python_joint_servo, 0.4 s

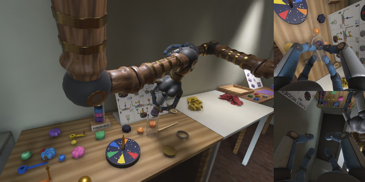R joints -103 -30 106 100 101 -81 -125, 630 -184 454, 17 95 -26, -78 29 56, 59, tips 0 -39 179, 39 0 179, 0 39 179, -39 0 179. L joints 18 25 -87 102 1 -104 -71, 513 -87 218, 37 16 -92, 69 62 38, 37, tips 0 29 179, 29 0 179, 0 -27 178, -27 0 178. Torso joints 591. Base. Camera -36 247 516, 89 -32 -33, -33 -94 4
right.servo_j([-1.802, -0.521, 1.853, 1.743, 1.770, -1.419, -2.185])
right.gripper.move(0.059)
right.move_thumb(0.000, -0.039, 0.179)
right.move_index(0.039, 0.000, 0.179)
right.move_middle(0.000, 0.039, 0.179)
right.move_ring(-0.039, 0.000, 0.179)
left.servo_j([0.316, 0.438, -1.510, 1.788, 0.023, -1.822, -1.244])
left.gripper.move(0.037)
left.move_thumb(0.000, 0.029, 0.179)
left.move_index(0.029, 0.000, 0.179)
left.move_middle(0.000, -0.027, 0.178)
left.move_ring(-0.027, 0.000, 0.178)
torso.move(0.591)
base.move(0.000, 0.000, 0.000)

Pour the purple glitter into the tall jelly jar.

right.servo_j([-1.806, -0.522, 1.854, 1.739, 1.770, -1.417, -2.186])
right.move_ring(-0.040, 0.000, 0.178)
left.servo_j([0.244, 0.430, -1.671, 1.726, -0.273, -1.851, -1.092])
left.gripper.move(0.022)
left.move_thumb(0.001, 0.015, 0.172)
left.move_index(0.007, 0.000, 0.168)
left.move_middle(0.001, -0.008, 0.168)
left.move_ring(-0.009, 0.002, 0.169)
